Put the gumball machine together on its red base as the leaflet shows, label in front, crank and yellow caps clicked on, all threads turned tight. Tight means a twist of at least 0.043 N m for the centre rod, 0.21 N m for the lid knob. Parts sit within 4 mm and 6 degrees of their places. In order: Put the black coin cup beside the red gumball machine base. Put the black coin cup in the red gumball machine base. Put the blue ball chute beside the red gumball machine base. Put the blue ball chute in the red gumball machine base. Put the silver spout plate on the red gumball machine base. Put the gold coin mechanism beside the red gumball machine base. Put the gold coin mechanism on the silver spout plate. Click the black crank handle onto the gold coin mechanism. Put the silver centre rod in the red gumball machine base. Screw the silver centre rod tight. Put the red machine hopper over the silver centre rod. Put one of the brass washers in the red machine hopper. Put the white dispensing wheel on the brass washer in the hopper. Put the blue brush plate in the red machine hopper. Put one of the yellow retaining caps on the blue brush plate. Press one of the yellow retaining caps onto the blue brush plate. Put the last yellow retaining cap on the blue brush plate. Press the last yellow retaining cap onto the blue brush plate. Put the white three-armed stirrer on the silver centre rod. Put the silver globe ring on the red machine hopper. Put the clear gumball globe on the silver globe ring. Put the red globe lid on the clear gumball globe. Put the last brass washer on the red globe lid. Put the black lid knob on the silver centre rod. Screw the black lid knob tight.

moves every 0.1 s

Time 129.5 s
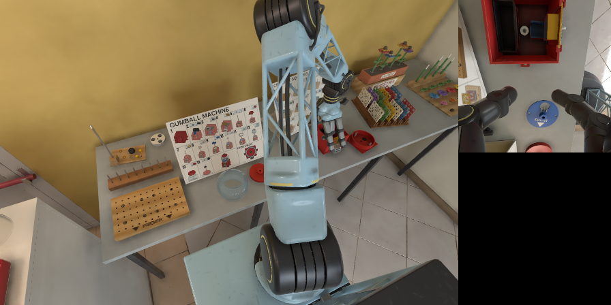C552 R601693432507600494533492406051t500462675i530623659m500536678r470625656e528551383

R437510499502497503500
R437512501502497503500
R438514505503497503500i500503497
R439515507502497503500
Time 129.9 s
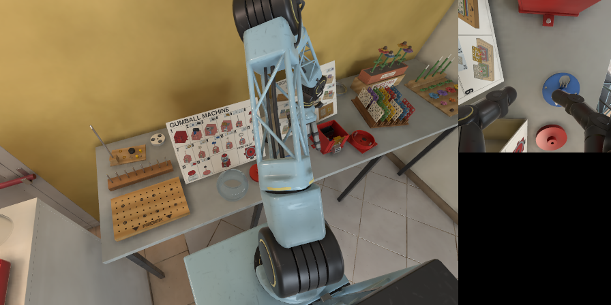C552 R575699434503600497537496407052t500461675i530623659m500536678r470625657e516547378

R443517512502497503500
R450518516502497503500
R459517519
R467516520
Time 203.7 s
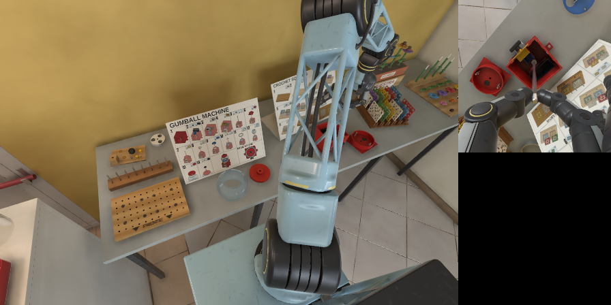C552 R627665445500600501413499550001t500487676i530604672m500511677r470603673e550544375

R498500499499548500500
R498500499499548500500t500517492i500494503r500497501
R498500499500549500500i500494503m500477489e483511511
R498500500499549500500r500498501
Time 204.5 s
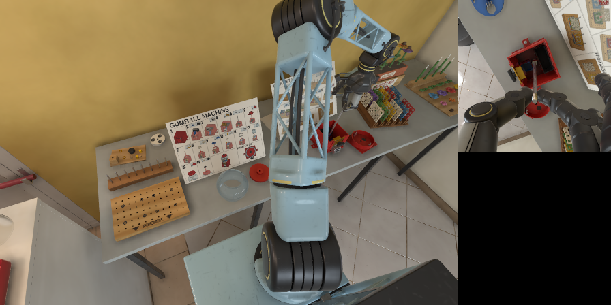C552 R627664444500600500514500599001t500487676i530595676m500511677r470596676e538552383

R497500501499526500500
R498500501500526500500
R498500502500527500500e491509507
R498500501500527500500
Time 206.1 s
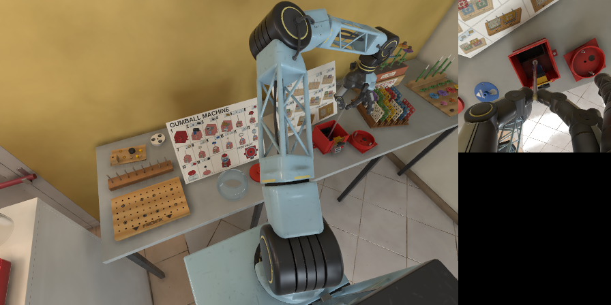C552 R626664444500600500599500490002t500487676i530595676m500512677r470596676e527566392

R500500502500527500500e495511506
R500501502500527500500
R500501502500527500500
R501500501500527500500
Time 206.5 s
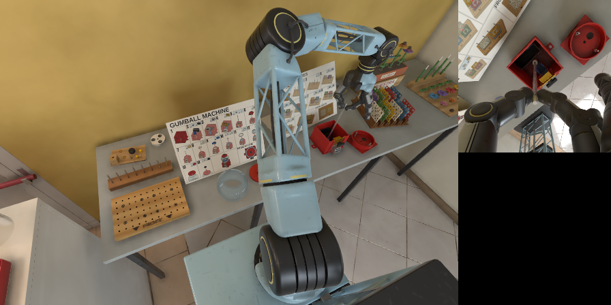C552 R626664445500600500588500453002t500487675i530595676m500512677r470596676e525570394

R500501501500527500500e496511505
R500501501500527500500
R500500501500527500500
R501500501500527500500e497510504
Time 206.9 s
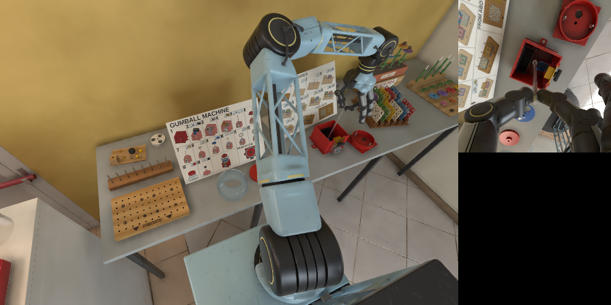C552 R626664445500600500564500423002t500487675i530595676m500512678r470596676e523573396

R501501500500527500500
R501501501500527500500
R501500500500527500500e498509504
R501500500500527500500
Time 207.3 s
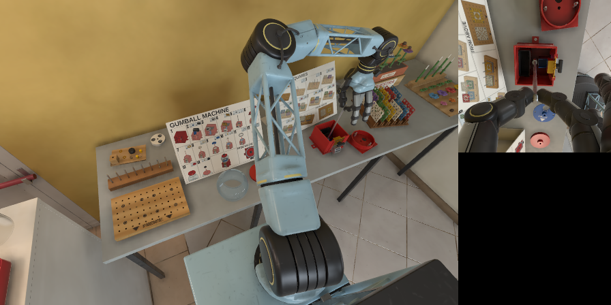C552 R626664445500600500531500405001t500487675i530595676m500512677r470596676e522577397

R502501501500527500500
R502500500500527500500e499510504
R503500500500527500500
R502501500500527500500
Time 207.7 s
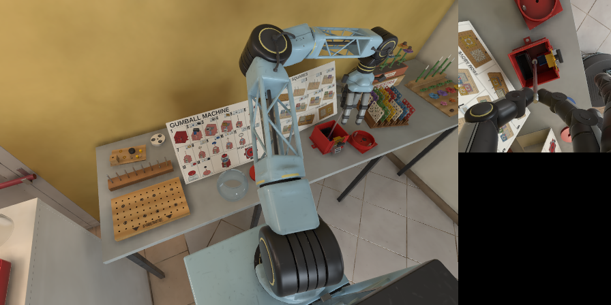C552 R626664445500600500493500400001t500488675i530595676m500512678r470596676e521581398

R503500499500527500500
R503500499500527500500e499509503
R504500499500527500500
R504500498500527500500
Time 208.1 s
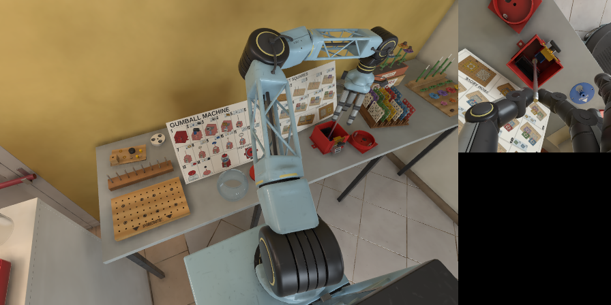C552 R626664445500600500457500410000t500489675i530595676m500512677r470596676e520584399

R504500498500520500500
R504500497499510499500e500506502
R504500497e500505502
R504500497500501500500e501502501
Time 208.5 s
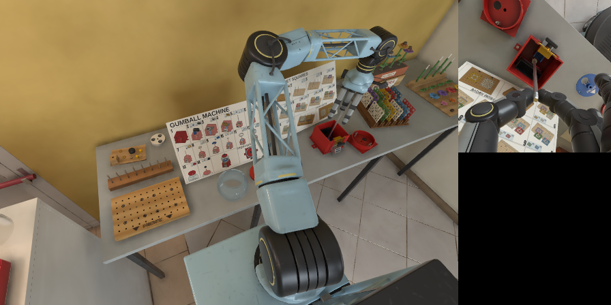C552 R626665445500600500445500416000t500489675i530595676m500511677r470596676e520586400

hold
R501500499500500500500
hold
hold
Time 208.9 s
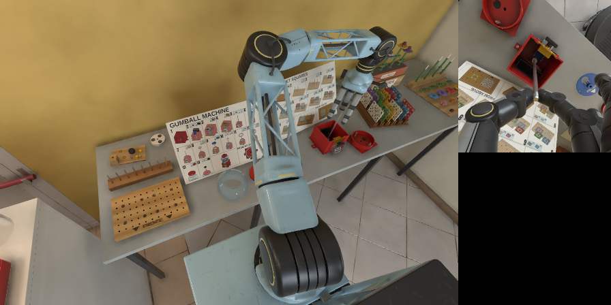C552 R625665446500600500445500417000t500489675i530595676m500510677r470596676e520586400

hold
hold
R502499498500508499500t500513494m500477488r500499500
R502499498500516499500
R502500498500513500500
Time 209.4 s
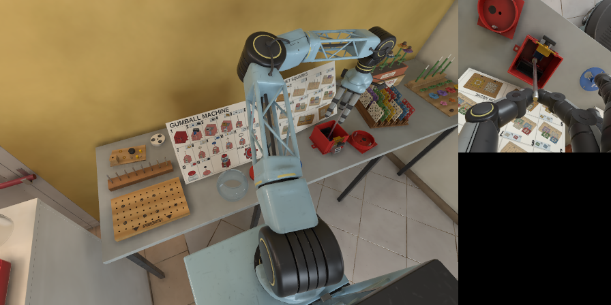C552 R625665446500600500434500425000t500489675i530595676m500509677r470595676e519586400

hold
Rt500515493
hold
R503499497499499500500t500511495m500485493
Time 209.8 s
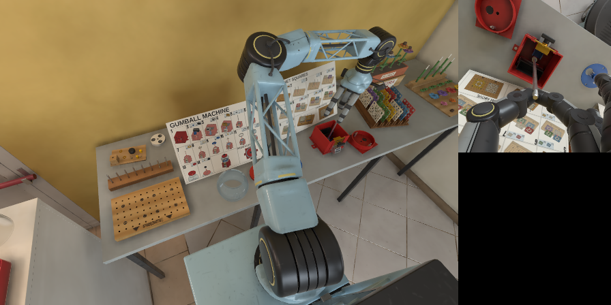C552 R625665446500600500433500426000t500491674i530595676m500506675r470595676e519586400

R504498496499491499500t500503499m500496499
R505499496500480499500t500499501m500502501e502497499
R505498495500469500500t500498500e504493498
R506499495500461500500t500498500m500502500e506490497
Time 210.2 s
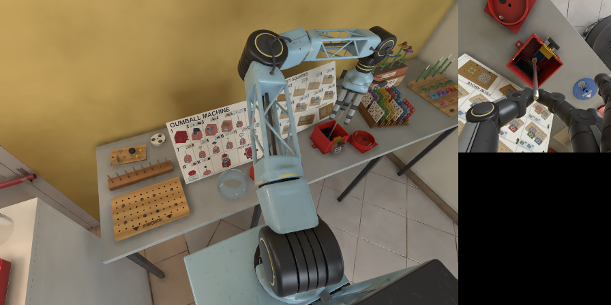C552 R625664445500600500460499408000t500489675i530595676m500510677r470595676e520585400

R506499496500457500500t500498499m500501499e506487496
R505499497501456500500t500497499m500500498e505488496
R503499499500456500500t500493500i500510495m500503499r500510495
R502499499500456500500t500492500i500517491m500505500r500519490
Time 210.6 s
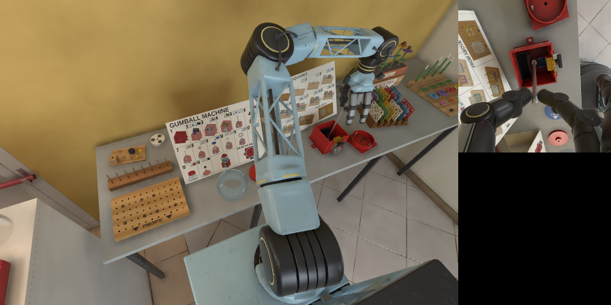C552 R626664445500600499521499402009t500483675i530600674m500515677r470600674e522580398

R501499499500456500500t500493501i500519489m500507501r500520488e504485494
R500499499501456500500t500497500i500516489m500504501r500515490
R499500500501456500500i500512491m500501501r500506495e504486494
R500499500500456500500i500510492r500506495
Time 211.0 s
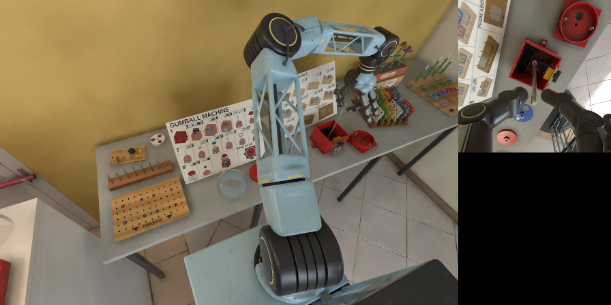C552 R627664444500600500575500434018t500478675i530620661m500519678r470617663e524573396

R500500499500468500500t500501500r500506495
R501499500500486500500i500503497r500507494
hold
R500500500i500501499
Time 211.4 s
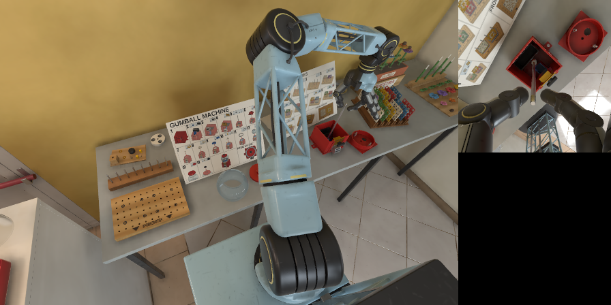C552 R627664444500600500587500451017t500479675i530622660m500519678r470624657e525570394

Ri500504497
hold
Ri500502498
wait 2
R499499500t500501501m500498500
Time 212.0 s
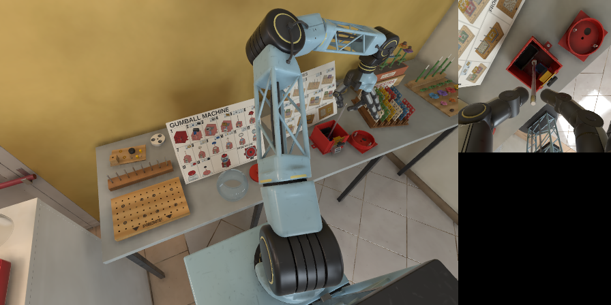C552 R627664444500600500587500451017t500479675i530625657m500519678r470625657e525570394

Rt500504501m500495500
hold
Rt500505500m500495500
Rt500506500m500495500
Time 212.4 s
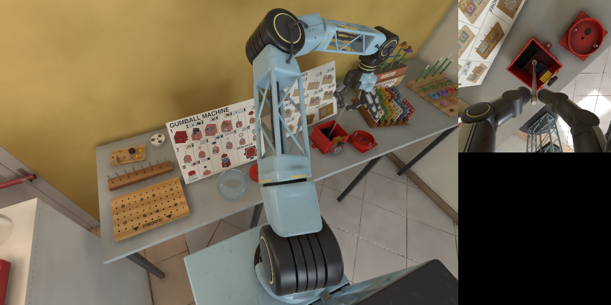C552 R627664444500600500587500451007t500483676i530625657m500514678r470625657e525570394

Rt500506500m500495500
Rt500502499m500498499
Rt500507496i500496503m500489494r500498502
Rt500513493i500493506m500479489r500494505
Rt500517492i500493506m500475487r500490508
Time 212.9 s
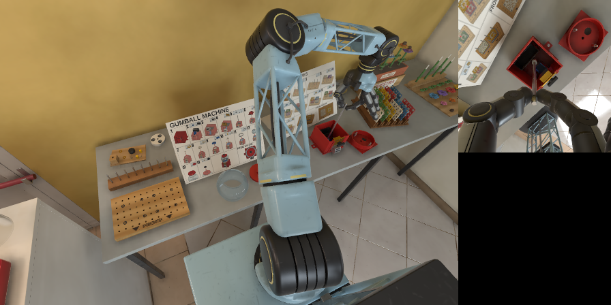C552 R627664444500600500587500451003t500486675i530620661m500511677r470621661e525570394

R500500500500503500500i500492506
R500499500500512500500i500492506r500492506e497506503
R500499500500521500500i500492506r500492505
R500500500500526500500i500492505r500492505
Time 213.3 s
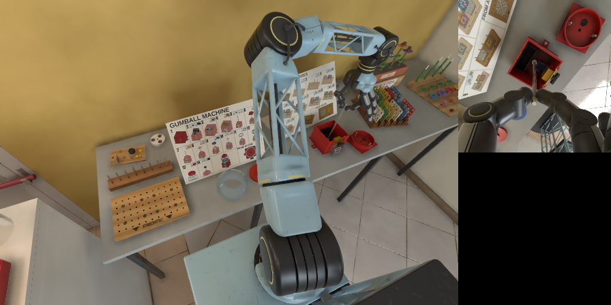C552 R627664444500600499575500434002t500486675i530611668m500511677r470610668e524573395

R500499500500527500500i500492505r500492505e496510504
R500499500500527500500i500492505r500492505
R500500500500527500500i500492505r500492505
R500499499500527500500
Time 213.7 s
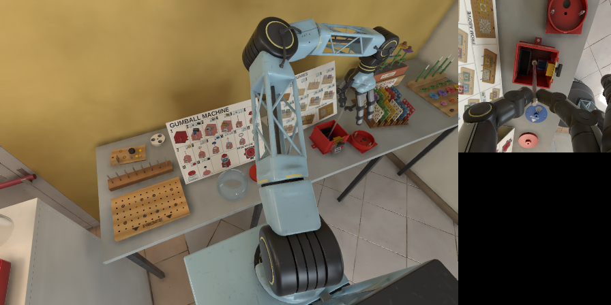C552 R627664444500600500544500410002t500486675i530601674m500511677r470601674e523576397

R500500499500526500500e497510504
R500500500500526500500
R499499500500523500500
R499500499500514500500
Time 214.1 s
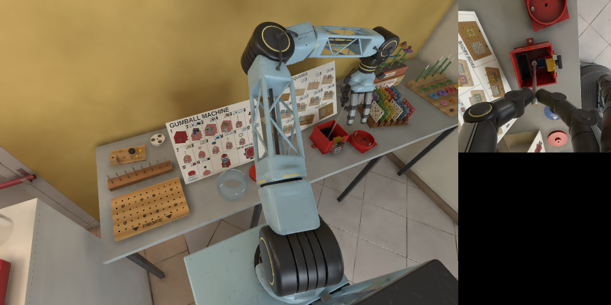C552 R627664444500600500511500401001t500486675i530599675m500511677r470599675e522579398

hold
hold
R499499500t500514494m500479490r500499500
R499497500t500506497m500490496
R499492500t500499500m500499500r500501500
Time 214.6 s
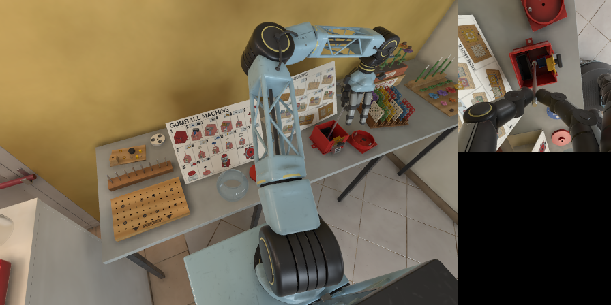C552 R627664444500600500510500400002t500486675i530599675m500511678r470598675e522579398

R499485500m500501500r500501500
R498475499t500499500e500490496
R499471499t500499500m500500499e500490496
R500480500t500498500m500501499
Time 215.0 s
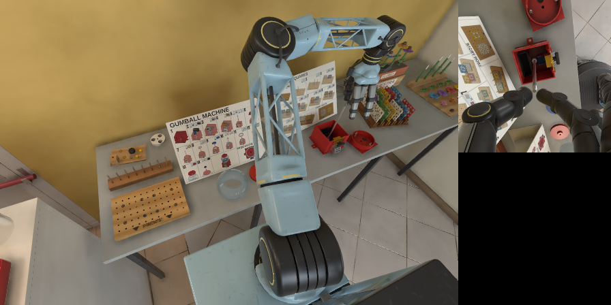C552 R627654444500600500510500400005t500484676i530599675m500513677r470599675e522576396

R500493500t500494500i500511493m500506500r500511493
Rt500493500i500518488m500508501r500518488
Rt500494500i500519487m500507501r500518487
Rt500496500i500515489r500514489
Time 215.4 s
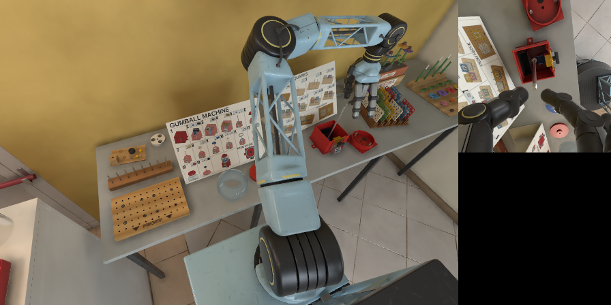C552 R627654444500600500510500401019t500478676i530617663m500520678r470616664e522575396

R500502500500496500500t500499500i500509493m500500501r500509493
R499507499500487500500t500501500i500505496m500499500r500506495
R499511498500479500500i500503497r500504497
R499514498500476500500e502499500
